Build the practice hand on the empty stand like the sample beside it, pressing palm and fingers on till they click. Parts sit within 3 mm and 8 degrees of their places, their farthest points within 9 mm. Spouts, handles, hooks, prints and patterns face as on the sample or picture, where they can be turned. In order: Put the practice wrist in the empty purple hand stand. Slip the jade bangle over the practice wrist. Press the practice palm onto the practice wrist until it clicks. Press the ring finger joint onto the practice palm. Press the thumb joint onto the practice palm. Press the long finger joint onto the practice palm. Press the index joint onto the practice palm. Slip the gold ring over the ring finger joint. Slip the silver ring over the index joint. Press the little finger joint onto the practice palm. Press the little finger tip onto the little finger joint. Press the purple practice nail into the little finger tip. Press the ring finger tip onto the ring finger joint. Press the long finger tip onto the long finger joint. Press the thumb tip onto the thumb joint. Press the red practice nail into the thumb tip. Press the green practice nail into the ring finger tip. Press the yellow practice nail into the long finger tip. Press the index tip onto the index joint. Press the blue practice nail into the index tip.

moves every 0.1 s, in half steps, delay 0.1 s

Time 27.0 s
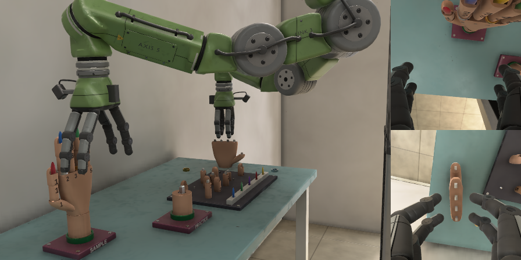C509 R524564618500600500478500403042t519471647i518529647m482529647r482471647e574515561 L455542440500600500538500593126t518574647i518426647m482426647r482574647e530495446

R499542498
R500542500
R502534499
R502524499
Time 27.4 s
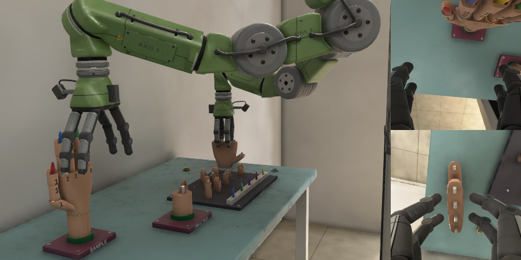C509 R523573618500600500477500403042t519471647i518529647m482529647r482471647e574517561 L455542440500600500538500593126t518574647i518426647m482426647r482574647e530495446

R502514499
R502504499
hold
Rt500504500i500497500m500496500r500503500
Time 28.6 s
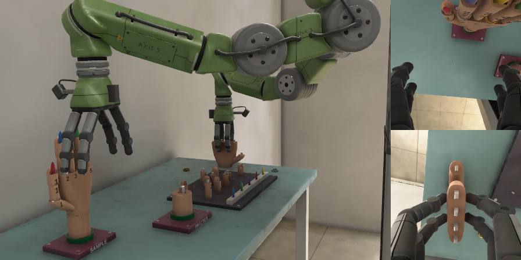C509 R523576618500600500477500403024t519481648i518521647m482520648r482479647e574518560 L455542440500600500538500593126t518574647i518426647m482426647r482574647e530495446

Rt499534480i500454471m500454469r500545471
R502498499t500543468i500444452m500444450r500556452
R502486499t500542469i500445453m500445451r500554454
R500474494500502500500t500541470m500445452r500553455
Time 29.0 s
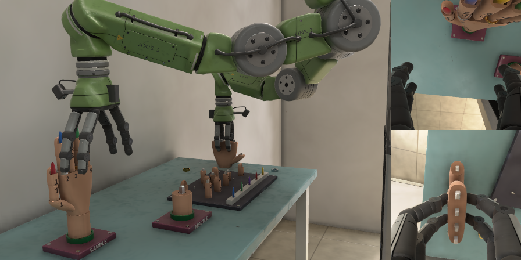C509 R523576618500600500477500403019t519484646i518520646m482518646r482482645e574518560 L455542440500600500538500593126t518574647i518426647m482426647r482574647e530495446

R493466473500512500500t499540471r500553456
R484462451500522500500t499539472
R476464428500532500500
R469466413500536500500
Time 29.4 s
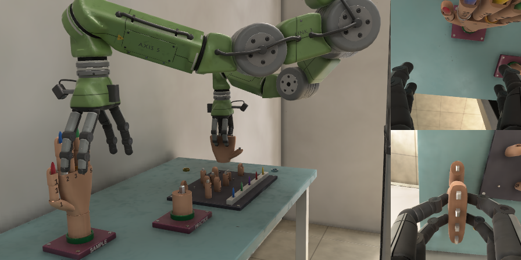C509 R521569611500600500466500406019t519485645i518520646m482518646r482483645e575518558 L455542440500600500538500593126t518574647i518426647m482426647r482574647e530495446

R469472407500538500500
R469474405500540500500
R471476404498540501500
R471478404498538501500
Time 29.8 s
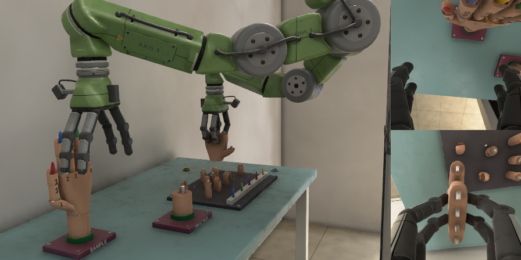C509 R514563592500600501441501419019t519485645i518520646m482518646r482483645e577518551 L455542440500600500538500593126t518574647i518426647m482426647r482574647e530495446

R473478404498538501500
R472478402498540501500
R474478401498540501500
R474480403498540501500
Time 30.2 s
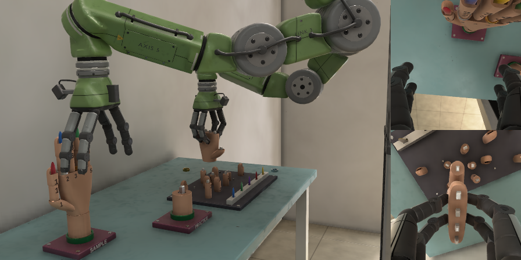C509 R508559571500600501421500439019t519485645i518520646m482518646r482483645e577519546 L455542440500600500538500593126t518574647i518426647m482426647r482574647e530495446

R476480403498538501500
R476478403498538501500
R478478402498540501500
R480480401498540501500
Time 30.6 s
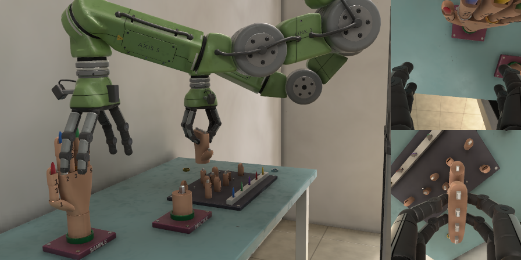C509 R502555551500600500407500464019t519485645i518520646m482518646r482483645e575519543 L455542440500600500538500593126t518574647i518426647m482426647r482574647e530495446

R482482401498538501500
R482484401500538500500
R482484401498540501500
R482486401498540501500
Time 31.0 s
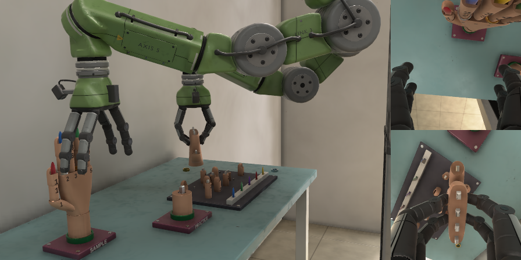C509 R498552530500600501400501492019t519485645i518520646m482518646r482483645e570517538 L455542440500600500538500593126t518574647i518426647m482426647r482574647e530495447

R484488400499538503500
R484492400499538503500
R485494402498538501500m500445451r500552457 L503498501
R484496406498538501500
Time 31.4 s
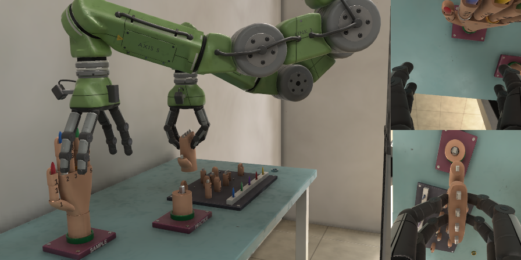C509 R494550508500600501402500520019t519485645i518520646m482518646r482483645e563515531 L455542440500600500538500593126t518574647i518426647m482426647r482574647e530495447

R486498414498534501500
R488500426498530501500
R491500448498522501500
R496498468499514503500
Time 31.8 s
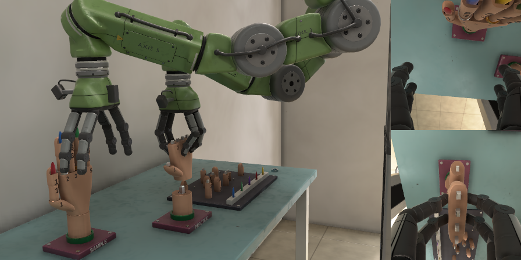C509 R490550491501600501409500542019t519485645i518520646m482518646r482483645e556515523 L454542440500600500538500593126t518574647i518426647m482426647r482574647e530495447

R499498485
hold
hold
R503496501498500501500
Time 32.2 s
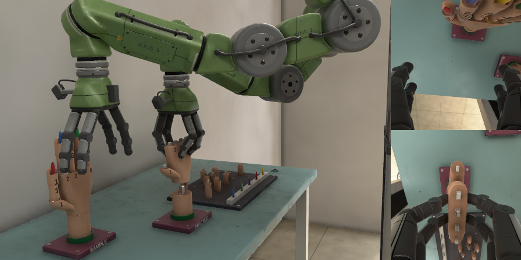C509 R490551488500600501411500546019t519485645i518520646m482518646r482483645e554515521 L455542440500600500538500593126t518574647i518426647m482426647r482574647e530495447

hold
R503498501
R505504503501494502500
R509508503502488506500
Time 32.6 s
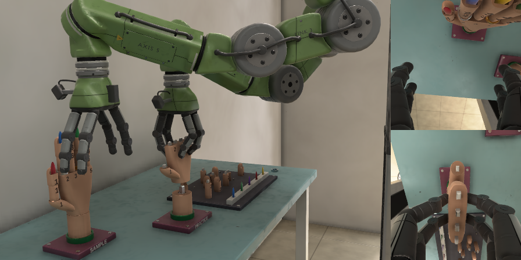C509 R490551488500600500411500546019t519485645i518520646m482518646r482483645e554515521 L455542440500600500538500593126t518574647i518426647m482426647r482574647e530495447

R509514501502490506500
R507518502
R504520501
R503518501
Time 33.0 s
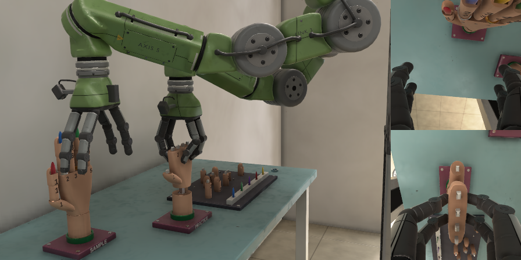C509 R491554488497600501409497541019t519485645i518520646m482518646r482483645e557518521 L455542440500600500538500593126t518574647i518426647m482426647r482574647e530495447

R503516501
R503516503t500539473i500444452r500552458
R503516503
R504516505
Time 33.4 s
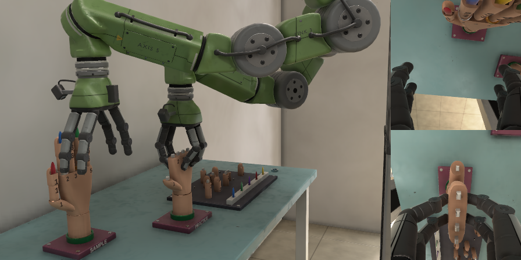C509 R491558488497600501409497541019t519485645i518520646m482518646r482482645e557519522 L455542440500600500538500593126t518574647i518426647m482426647r482574647e530495447

R506520506
R504526507
R505524509t499540471i500445455m500445453r500553457
hold
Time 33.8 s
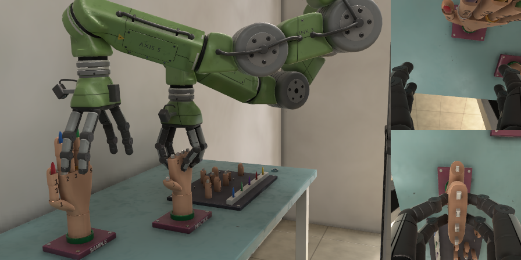C509 R491558488496600500409496541019t519485645i518520646m482518646r482482645e558520522 L455542440500600500538500593126t518574647i518426647m482426647r482574647e530495447

hold
R504514507
R504506505
R503498503
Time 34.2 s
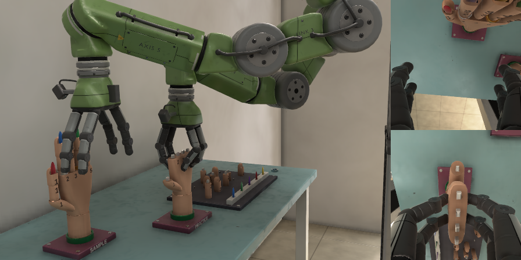C509 R491558488496600501409497541019t519485645i518520646m482518646r482483645e558520522 L455542440500600500538500593126t518574647i518426647m482426647r482574647e530495446

R503490501500498500500
hold
R503490501
hold
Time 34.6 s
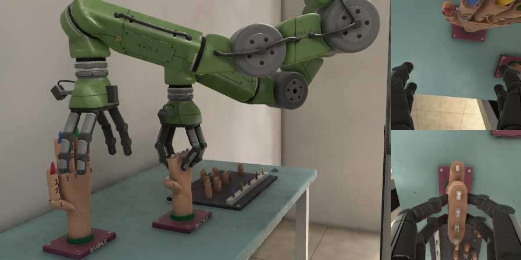C509 R491558488497600501409497541019t519485645i518520646m482518646r482482645e558520522 L454542440500600500538500593126t518574647i518426647m482426647r482574647e530495447

hold
R504498501
hold
R504496501500500500500
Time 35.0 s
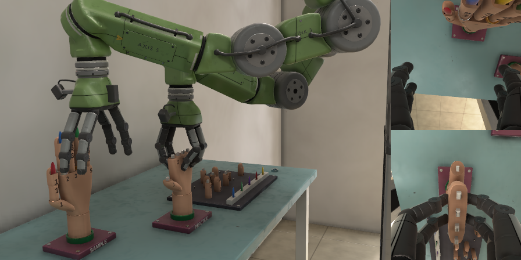C509 R491558488497600501409497541019t519485645i518520646m482518646r482483645e558520522 L454542440500600500538500593126t518574647i518426647m482426647r482574647e530495447

hold
R503498501
hold
hold
hold
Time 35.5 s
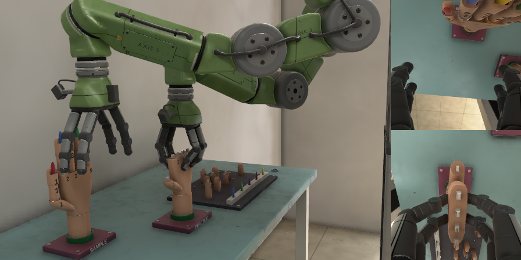C509 R491558488497600501409497541019t519485645i518520646m482518646r482483645e558520522 L455542440500600500538500593126t518574647i518426647m482426647r482574647e530495447

Rt500538474i500446458m500447456r500551459
Rt500521490i500469485m500469484r500530485
Rt499500500i500499500m500499500r500501500
Rt500499500i500501500m500501500r500500501
Rt500499500i500501500m500501500r500499500
Rt500499500i500501500m500501500r500499500
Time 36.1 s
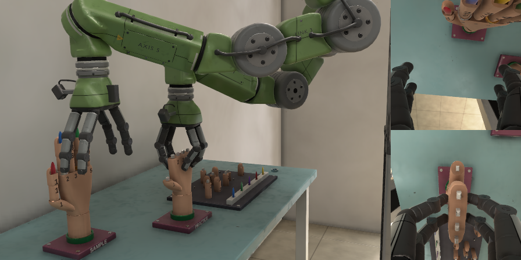C509 R491558488497600501409497541025t519482646i518523646m482521647r482480646e557519522 L455542440500600500538500593126t518574647i518426647m482426647r482574647e530495447

Rt500497500i500502500m500502500r500498500
Rt500490500i500507500m500509500r500491500
Rt500490501i500507500r500490501
Ri500504500m500506500r500493501
hold
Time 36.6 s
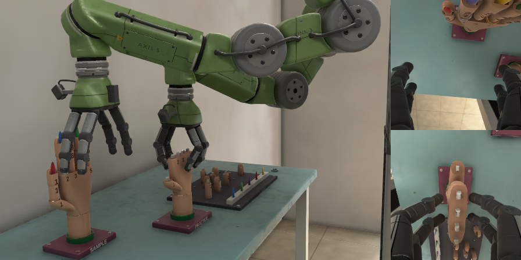C509 R491558488497600501409497541040t519473646i518529647m482528647r482472646e557519522 L455542440500600500538500593126t518574647i518426647m482426647r482574647e530495447

R503488501
R503472501
R503454503
R506442504500498500500
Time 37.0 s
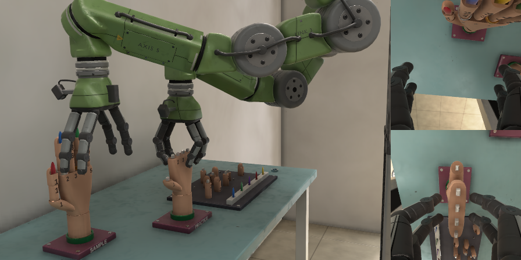C509 R491554488497600501409497541042t519471647i518529647m482529647r482471647e557519522 L455542440500600500538500593126t518574647i518426647m482426647r482574647e530495447

R513448527500492500500t500505500i500495500m500495500r500506500
R529472562499486498500
R539498593501480497500t500505500i500495500m500495500r500506500
R537516606501478497500t500501500i500499500m500499500r500501500
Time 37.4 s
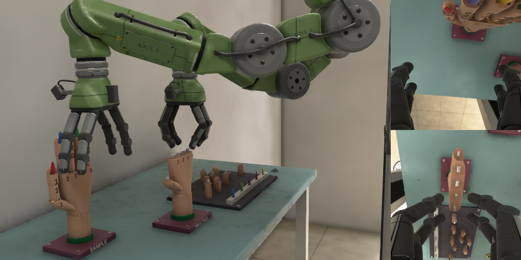C509 R494546496497600500406497534034t519475647i518525647m482525647r482475647e560513525 L454542440500600500538500593126t518574647i518426647m482426647r482574647e530495447

R531526608499476498500t500509497i500487496m500487496r500513496
R524534606500476500500t500502500i500498500m500497500r500502500
R517542604502476499500t500507498i500490497m500490497r500511497
R510546602501478497500t500497502i500504502m500504502r500496502
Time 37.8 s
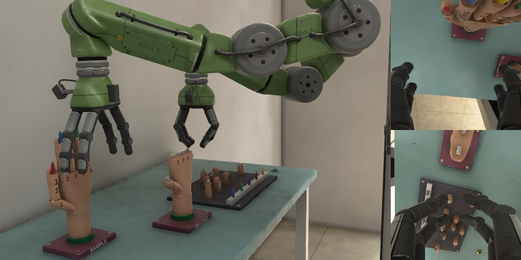C509 R500552519498600499402498517022t519481646i518518645m482518645r482482645e571517535 L455542440500600500538500593126t518574647i518426647m482426647r482574647e530495447

R507548603501478497500
R505550604502478499500
R505550604502476499500r500497500
R504548602502476499500m500501500
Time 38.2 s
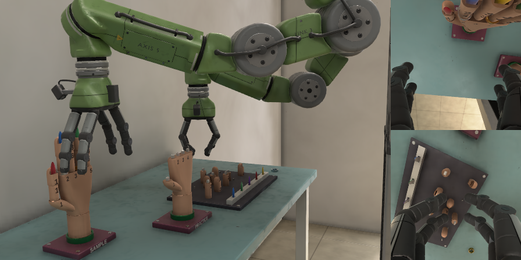C509 R501562540499600499400499501026t519479647i518521647m482521647r482479647e576521540 L455542440500600500538500593126t518574647i518426647m482426647r482574647e530495446

R505544597502478499500
R507540590502480499500
R507532573503484501500
R506520551503490501500
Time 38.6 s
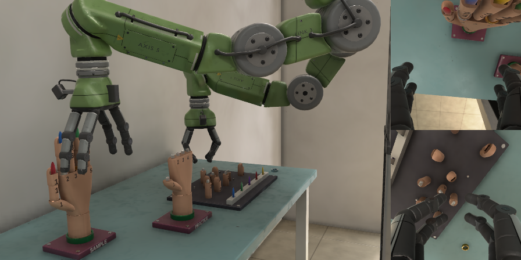C509 R502572560500600499401500485027t519478647i518522647m482522647r482479646e576523543 L455542440500600500538500593126t518574647i518426647m482426647r482574647e530495447

R504510526502494499500
R503502509
Re506470498
hold
hold
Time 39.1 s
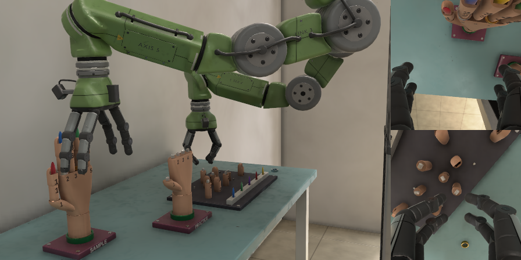C509 R503574565500600500402500481027t519478647i518522647m482522647r482478646e576523545 L455542440500600500538500593126t518574647i518426647m482426647r482574647e530495446

Re506472500
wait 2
R502510499
R499520498
R499532498
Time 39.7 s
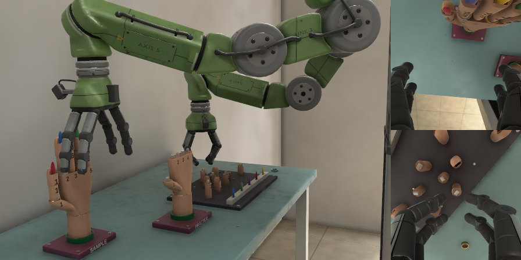C509 R503575565501600500402500481027t519478647i518522647m482522647r482478646e576524545 L455542440500600500538500593126t518574647i518426647m482426647r482574647e530495447

R499536498501500502500
R502532499
R502520499
hold
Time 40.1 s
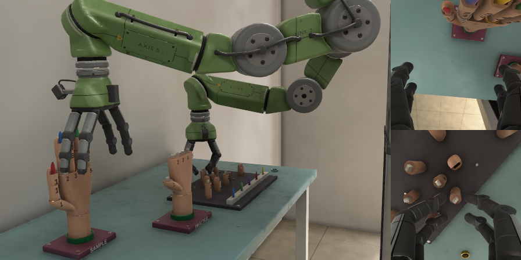C509 R502582565500600500402500481027t519478647i518522647m482522647r482478646e577525544 L455542440500600500538500593126t518574647i518426647m482426647r482574647e530495447

hold
hold
R503500501t500506499i500495500m500495500r500504500
hold
Rt500506500i500495500m500495500r500504500
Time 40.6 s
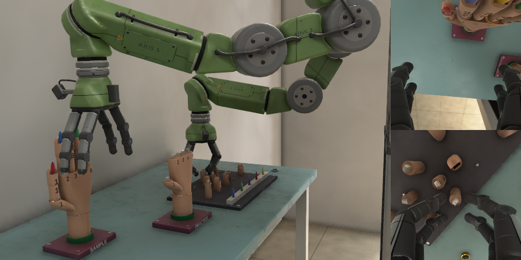C509 R502583564500600500402500481026t519479647i518521647m482521647r482479646e577525544 L455542440500600500538500593126t518574647i518426647m482426647r482574647e530495446

Rt500505500i500495500m500495500r500504500
R502498499t500504500i500495500m500495500r500504500
Rt499500500i500499500m500495500r500504500
Rm500495500r500504501
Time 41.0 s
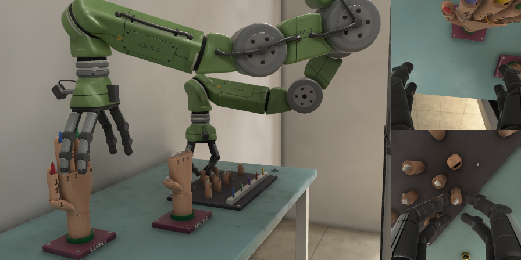C509 R502583565500600500402500481015t519485647i518516647m482515647r482484646e577525544 L455542440500600500538500593126t518574647i518426647m482426647r482574647e530495447

Rm500495500r500504500
Rm500495500r500505500
Rm500494500r500506500
Rm500495500r500505500
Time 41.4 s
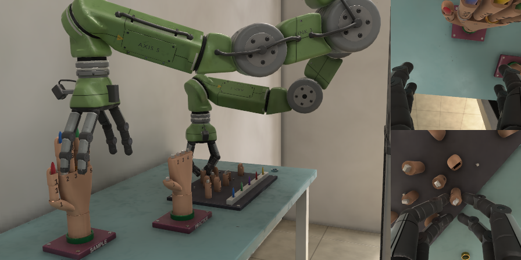C509 R502583564500600500402500481016t518484647i518517647m482509647r482488647e577525544 L455542440500600500538500593126t518574647i518426647m482426647r482574647e530495447

Rr500505500
Rt501504499i500494498m500495498r500504498
Rt501510496i500486495m500488494r500511494
Rt500514494i500480491m500481489r500518490
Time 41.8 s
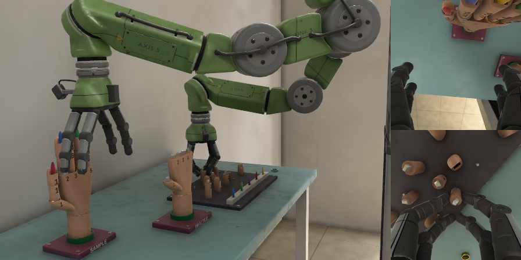C509 R502583564500600500402500481016t518485647i518516647m482506647r482492647e577525544 L455542440500600500538500593126t518574647i518426647m482426647r482574647e530495447

Rt500514494i500480491m500481489r500518490
R502494499t500514494i500479491r500518490
R502486499i500480491
R502476499
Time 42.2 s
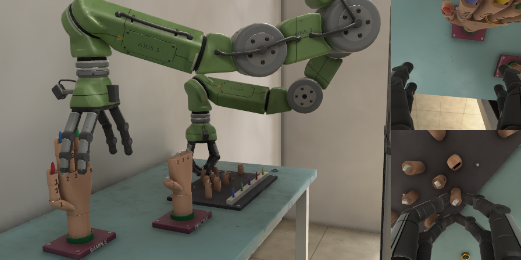C509 R502582564500600500402500481012t518486646i518514646m482504646r482494646e577525544 L455542440500600500538500593126t518574647i518426647m482426647r482574647e530495447

R502466499r500518491
R497454484
R491444461
R483438436
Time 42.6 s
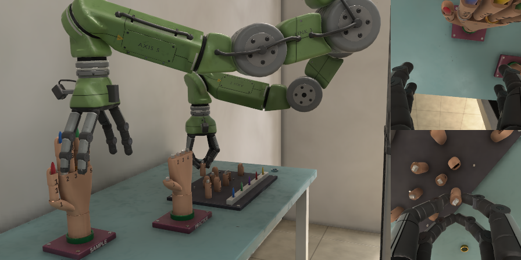C509 R502576563500600500402500481012t519486646i518514646m482504646r482494646e576524544 L455542440500600500538500593126t518574647i518426647m482426647r482574647e530495447

R479440416
R480442406
R481444403
R483444404
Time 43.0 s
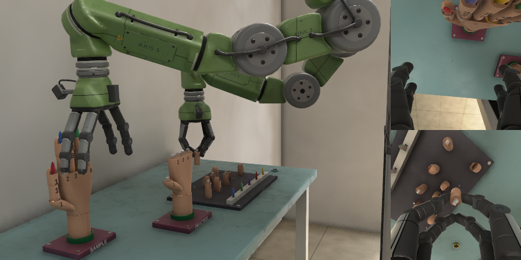C509 R498563547500600501402500481012t519486646i518514646m482504646r482494646e572521542 L455542440500600500538500593126t518574647i518426647m482426647r482574647e530495447

R488442405
R490440404
R490442404
R491442402
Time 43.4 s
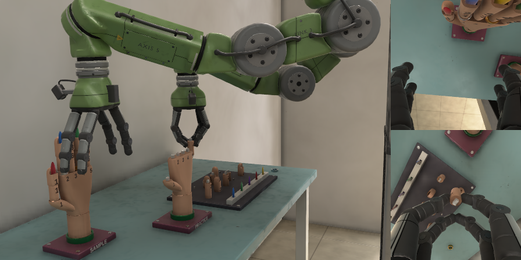C509 R494551527500600501402500481012t519486646i518514646m482504646r482494646e566515537 L455542440500600500538500593126t518574647i518426647m482426647r482574647e530495447

R491444402i501480492
R493450410i501480492
R495456420i501480492
R496466436i501480491
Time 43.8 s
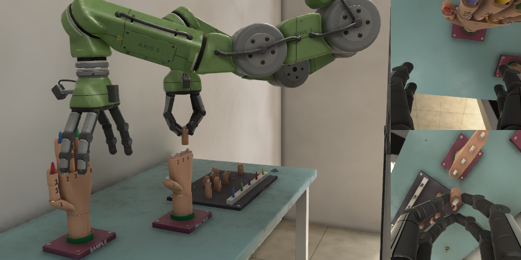C509 R492540507500600501402500481012t519486646i518514646m482504646r482494646e560505529 L455542440500600500538500593126t518574647i518426647m482426647r482574647e530495447

R499478458i502480491
R499488479i502480491
R502494493i502480491
Ri502480491
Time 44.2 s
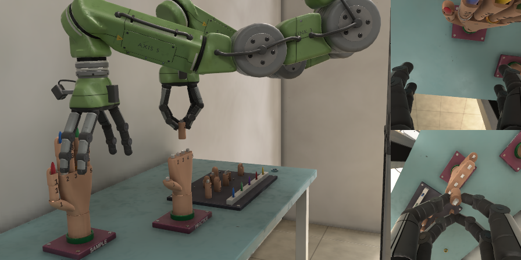C509 R491535496500600500402500481012t519486646i518514646m482504646r482494646e557500525 L455542440500600500538500593126t518574647i518426647m482426647r482574647e530495447

Ri502480491
Ri502480491
Ri502480491
R503500501t499517492i502476488m500478487r500522488
R502508499500502500500t499526486i502464478m500467476r500533477
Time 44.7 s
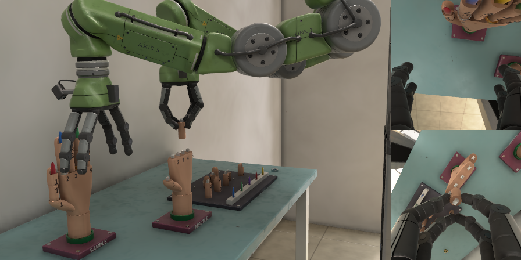C509 R491535496500600500402500481012t519486646i518514646m482504646r482494646e557500525 L455542440500600500538500593126t518574647i518426647m482426647r482574647e530495447

R504516499500506500500t500529483i502460474m500463472r500537473
R505524496500506500500i502460474e503514501
R505528496500506500500i502460474m500463472e507510502
R506526498i502460474e507508502
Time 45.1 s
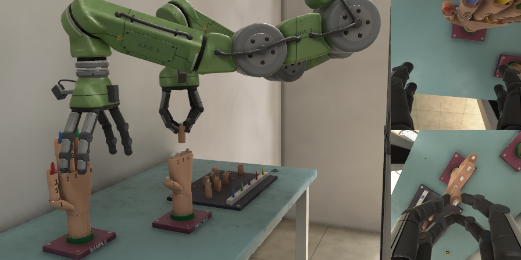C509 R491538496500600500401500484011t518487646i518514646m482504645r482494645e557502525 L455542440500600500538500593126t518574647i518426647m482426647r482574647e530495447

R504520501i502460474e507508502
R503518503499500503500i502460474
R503518503i502460474
R504520505i502460474
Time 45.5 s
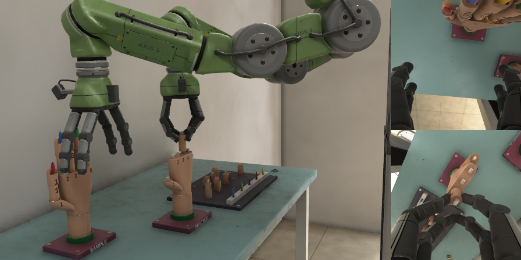C509 R491543495500600500401500486011t518488645i518514646m482504645r482494645e558504525 L455542440500600500538500593126t518574647i518426647m482426647r482574647e530495447

R504524505t500527485i502460474
R504528507i502460474
R504528507i502460474
R504526507
